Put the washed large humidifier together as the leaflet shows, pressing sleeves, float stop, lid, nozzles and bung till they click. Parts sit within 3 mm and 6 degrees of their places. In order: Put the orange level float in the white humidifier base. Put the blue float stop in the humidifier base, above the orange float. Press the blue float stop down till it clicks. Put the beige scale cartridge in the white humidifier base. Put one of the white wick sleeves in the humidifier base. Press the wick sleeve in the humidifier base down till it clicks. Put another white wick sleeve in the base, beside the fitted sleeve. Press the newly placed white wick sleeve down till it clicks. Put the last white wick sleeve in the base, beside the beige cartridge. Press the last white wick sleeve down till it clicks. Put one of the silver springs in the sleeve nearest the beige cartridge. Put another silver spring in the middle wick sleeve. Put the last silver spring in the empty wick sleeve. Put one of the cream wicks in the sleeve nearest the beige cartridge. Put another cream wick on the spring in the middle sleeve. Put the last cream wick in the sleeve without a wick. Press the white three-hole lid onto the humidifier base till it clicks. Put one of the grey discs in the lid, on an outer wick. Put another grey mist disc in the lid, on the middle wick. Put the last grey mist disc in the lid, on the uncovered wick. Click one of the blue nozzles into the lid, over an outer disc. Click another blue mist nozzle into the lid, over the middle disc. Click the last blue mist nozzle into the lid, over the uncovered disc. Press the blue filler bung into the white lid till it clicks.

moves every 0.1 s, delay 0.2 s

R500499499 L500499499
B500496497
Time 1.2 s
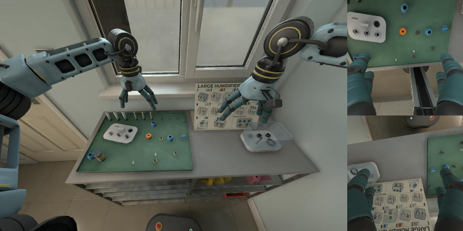C546 R557567317500600500400500510112t519434631i519566631m481566631r481434631e606513258 L463576343500600500600500491112t519566631i519434631m481434631r481566631e406532294 E505545

B499486488
B497472477
B495459467
B493449459
L506498497 B493444453
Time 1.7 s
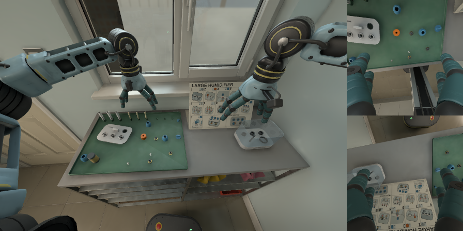C546 R558567317501600499400501510112t519434631i519566631m481566631r481434631e607513259 L464576343501600500600499491112t519566631i519434631m481434631r481566631e406532292 E505545

R501500497 B492442452
B493445454
B494451460
B495461467
B497473478
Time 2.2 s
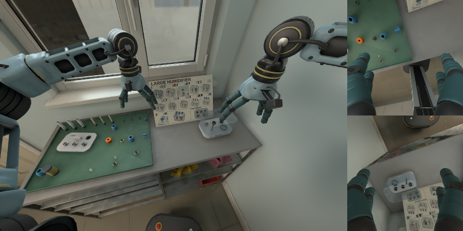C546 R557567317499600500400499510112t519434631i519566631m481566631r481434631e602513260 L463576343500600500600500491112t519566631i519434631m481434631r481566631e401532292 E505545

B499488490
B500497497
B501500498
B502499496
B502497494
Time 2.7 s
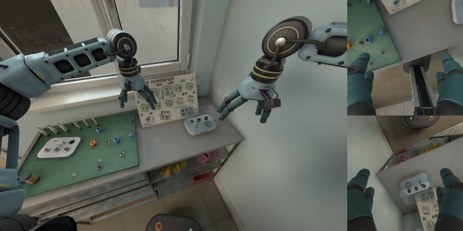C546 R556567317500600500400500510112t519434631i519566631m481566631r481434631e605513259 L462576344500600500600500491112t519566631i519434631m481434631r481566631e404532293 E505545

B503495491
B504495490
B504495488
B504494487
B505493486
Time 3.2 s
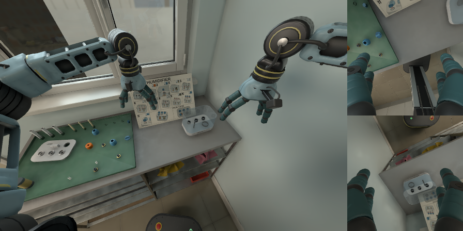C546 R557567317499600500400500510112t519434631i519566631m481566631r481434631e605513258 L463576343500600500600500491112t519566631i519434631m481434631r481566631e404532293 E505545

B506492485
B506492483
B506492482
B506492482
B507491482
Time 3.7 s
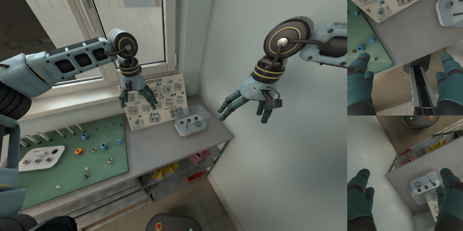C546 R557567317500600500400500510112t519434631i519566631m481566631r481434631e606513258 L463576343500600500600500491112t519566631i519434631m481434631r481566631e405532293 E505545

B507491482
B506491482
B506492482
B506492483
B506492484
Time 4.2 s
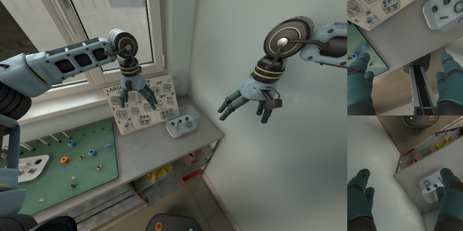C546 R557567317500600500400500510112t519434631i519566631m481566631r481434631e606513258 L463576343500600500600500491112t519566631i519434631m481434631r481566631e405532292 E505545

B505493485
B505494486
B504494488
B504495490
B503496491
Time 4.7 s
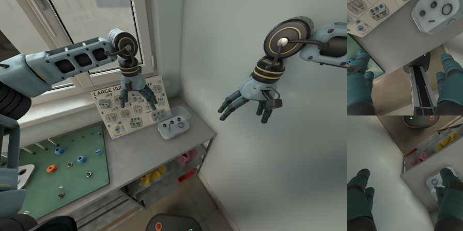C546 R557567317500600500400500510112t519434631i519566631m481566631r481434631e606513258 L463576343500600500600500491112t519566631i519434631m481434631r481566631e405532293 E505545

B503497492
B502497495
B501498497
hold
hold
